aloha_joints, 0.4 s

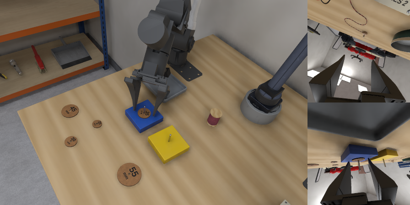R joints 28 -28 156 6 83 -7, 293 -162 33, 58 43 -69, -60 80 -1, 50. L joints -10 -37 149 9 74 4, 355 302 121, 86 -13 -49, 3 98 -20, 75. Camera 543 147 511, -44 -49 -75, -80 59 9
[-0.181, -0.650, 2.602, 0.157, 1.285, 0.066, 1.00, 0.484, -0.487, 2.721, 0.110, 1.456, -0.120, 0.67]

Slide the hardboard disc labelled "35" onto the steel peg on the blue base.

[-0.181, -0.650, 2.602, 0.157, 1.285, 0.066, 1.00, 0.483, -0.530, 2.664, 0.214, 1.456, -0.122, 0.67]
